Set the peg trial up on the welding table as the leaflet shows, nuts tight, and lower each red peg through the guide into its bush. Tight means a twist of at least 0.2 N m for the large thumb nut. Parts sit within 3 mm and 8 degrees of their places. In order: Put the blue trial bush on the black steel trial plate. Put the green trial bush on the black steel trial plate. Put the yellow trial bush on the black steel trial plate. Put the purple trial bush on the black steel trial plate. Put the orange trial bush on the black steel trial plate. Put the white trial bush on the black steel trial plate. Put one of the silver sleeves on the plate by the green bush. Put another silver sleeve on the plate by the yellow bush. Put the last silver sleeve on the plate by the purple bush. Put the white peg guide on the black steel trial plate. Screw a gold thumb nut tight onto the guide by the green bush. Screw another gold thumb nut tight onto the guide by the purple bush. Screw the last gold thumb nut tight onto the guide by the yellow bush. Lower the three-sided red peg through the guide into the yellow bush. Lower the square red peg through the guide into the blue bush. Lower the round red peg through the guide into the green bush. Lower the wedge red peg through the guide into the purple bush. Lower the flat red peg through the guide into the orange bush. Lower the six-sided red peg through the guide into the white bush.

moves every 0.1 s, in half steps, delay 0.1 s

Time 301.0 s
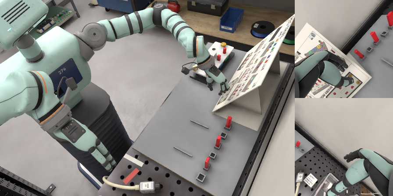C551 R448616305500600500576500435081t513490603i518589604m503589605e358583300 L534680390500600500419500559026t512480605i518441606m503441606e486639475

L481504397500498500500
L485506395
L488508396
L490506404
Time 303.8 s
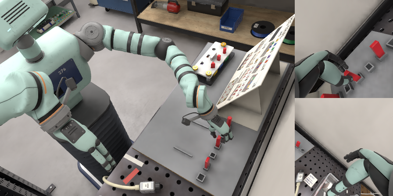C551 R448616305500600500576500435081t513490603i518589604m503589605e358583300 L530695348500600500419500558018t513475604i518445605m504443605e488653433

Lt500499500
Lt500495500i500505500m500505500
Li500506500m500506500
Lt500495500i500506500m500506500
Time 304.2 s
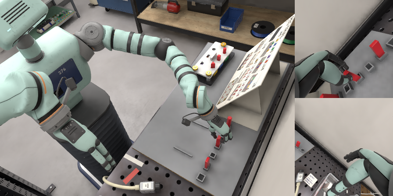C551 R448616305500600500576500435081t513490603i518589604m503589605e358583300 L530695348500600500419500558013t513473605i518448606m504447606e488653433

Lt500495500i500506500m500506500
Lt500499499i500502499m500501499
Lt500495499i499503499m500501499
Lt500495498
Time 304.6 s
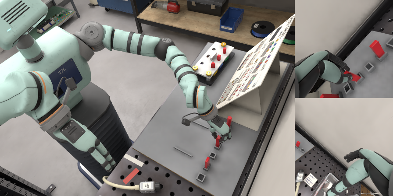C551 R447616305500600500576500435081t513490603i518589604m503589605e358583300 L530695348500600500419500558009t513473605i518451606m503451606e488653433

hold
Li500503499
hold
L496494502
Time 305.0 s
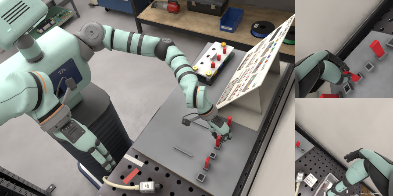C551 R448616305500600500576500435081t513490603i518589604m503589605e358583300 L530695348500600500419500558008t513472605i518451606m503451605e488653433

L496490502
L498482501
L498474501
L496468500
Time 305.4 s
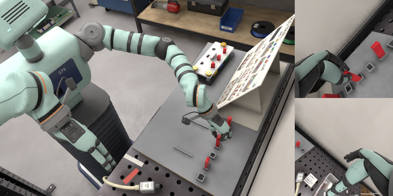C551 R448616305500600500576500435081t513490603i518589604m503589605e358583300 L530693348500600500419500558008t513472605i518451606m503451605e488652433

L496464500
L498466501
L498472501
L498482501
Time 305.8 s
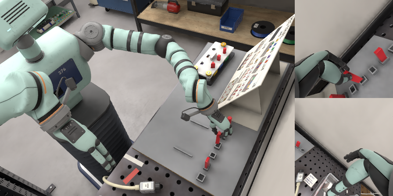C551 R447616305500600500576500435081t513490603i518589604m503589605e358583300 L530686348500600500419500558008t513472605i518451606m503451605e489649433

hold
hold
hold
L497488504
L497476508
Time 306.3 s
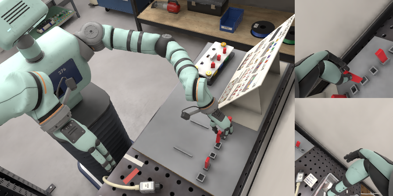C551 R448616305500600500576500435081t513490603i518589604m503589605e358583300 L530685348500600500419500558008t513472605i518451606m503451605e489648433

L498470523
L498468544
L496476572
L498484593500502500500e504484588
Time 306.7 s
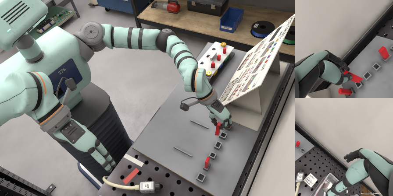C551 R447616305500600500576500435081t513490603i518589604m503589605e358583300 L530679355500600500419500558008t513471605i518451606m503451605e490646439

L499490604
L498492606501502502500
L497494605
L497494605501502502500
